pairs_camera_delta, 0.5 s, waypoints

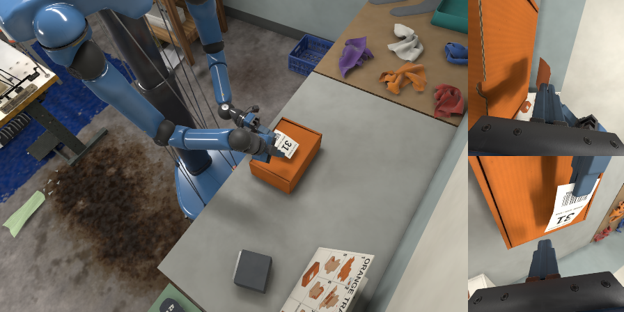R 174 -7 1160, 69 21 69, 28 -96 1, 0. L 152 -80 1236, 83 49 -28, -4 -43 -90, 0. Base. Camera 2030, -15 -50 -85

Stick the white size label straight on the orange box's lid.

R: position x=+48 y=-11 z=+47 rotation rx=-0.1 ry=-0.3 rz=-0.4 grip=+1 | L: position x=+7 y=+26 z=+32 rotation rx=+0.0 ry=+0.1 rz=+1.1 grip=-1 | base forward=+0 left=+0 turn_left=+0.0
